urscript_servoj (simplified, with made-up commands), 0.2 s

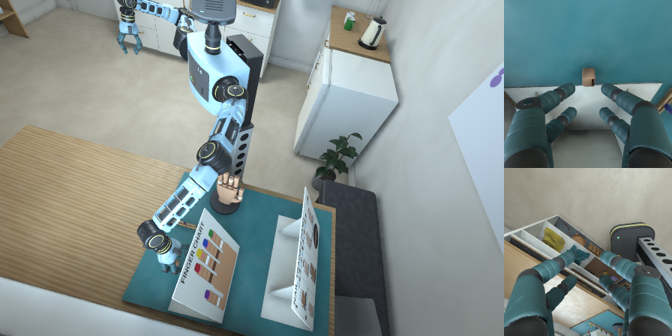R joints 109 120 -84 128 -78 102 19, 283 -441 291, 17 13 -98, -98 15 -15, 31, tips 19 -24 131, 19 24 131, -19 23 131, -19 -24 131. L joints 85 51 -122 40 -81 76 -146, 473 587 61, -24 24 -94, -73 -69 1, 32, tips 19 24 131, 19 -24 131, -19 -23 131, -19 24 131. Torso joints 758. Base. Camera 531 898 1051, -43 -44 -79, -83 53 15
right: servoj([1.8963, 2.0883, -1.4634, 2.2424, -1.3527, 1.7793, 0.3398])
right: rq_move(184)
right: set_thumb([0.019, -0.024, 0.131])
right: set_index([0.019, 0.024, 0.131])
right: set_middle([-0.019, 0.023, 0.131])
right: set_ring([-0.019, -0.024, 0.131])
left: servoj([1.4820, 0.8828, -2.1291, 0.6941, -1.4118, 1.3239, -2.5557])
left: rq_move(182)
left: set_thumb([0.019, 0.024, 0.131])
left: set_index([0.019, -0.024, 0.131])
left: set_middle([-0.019, -0.023, 0.131])
left: set_ring([-0.019, 0.024, 0.131])
set_torso([0.758])
set_base([0.000, 0.000, 0.0000])

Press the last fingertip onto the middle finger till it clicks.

right: servoj([1.8965, 2.0895, -1.4632, 2.2431, -1.3524, 1.7795, 0.3393])
right: rq_move(183)
right: set_middle([-0.019, 0.024, 0.131])
left: servoj([1.4243, 0.8578, -2.1182, 0.6513, -1.3965, 1.2788, -2.5598])
left: rq_move(181)
left: set_ring([-0.019, 0.023, 0.131])
